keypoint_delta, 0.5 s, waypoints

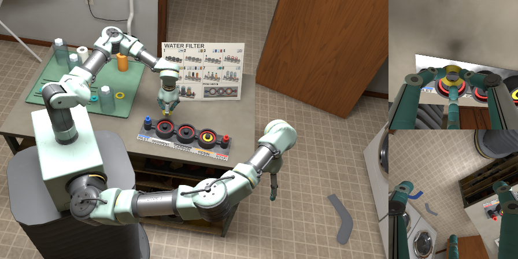R 325 1000 614, 0 100 0, -39 0 92, 142, tips 0 -82 147, 71 41 147, -71 41 147. L -12 1220 1096, 0 100 0, 89 0 46, 29, tips 0 20 147, 20 -11 147, -22 -12 147. Base. Camera 1321, 7 78 63, 100 -9 0

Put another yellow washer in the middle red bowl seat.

R500500499 L593507422487500492514500506t500492496i487507494m513507494 B500500500
